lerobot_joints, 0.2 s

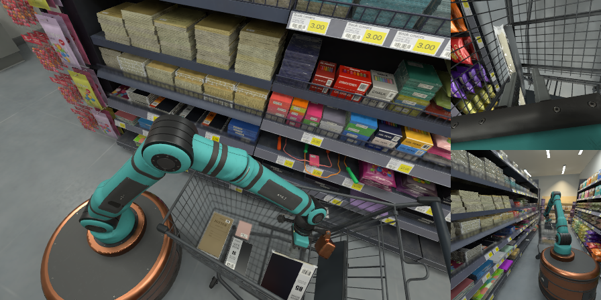R joints 63 33 96 -29 60 30, 336 -757 600, -42 -10 -90, 88 21 -43, 22. Base. Camera -10 -597 1497, 57 29 -76, 50 -87 4
{"j1.pos": 63.3, "j2.pos": 33.0, "j3.pos": 95.7, "j4.pos": -28.8, "j5.pos": 60.5, "j6.pos": 29.7, "grip.pos": 20, "forward.pos": 0.0, "left.pos": 0.0, "turn_left.pos": 0.0}

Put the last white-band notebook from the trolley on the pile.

{"j1.pos": 63.1, "j2.pos": 33.5, "j3.pos": 95.8, "j4.pos": -37.6, "j5.pos": 64.8, "j6.pos": 34.1, "grip.pos": 20, "forward.pos": 0.1, "left.pos": 0.0, "turn_left.pos": 0.0}
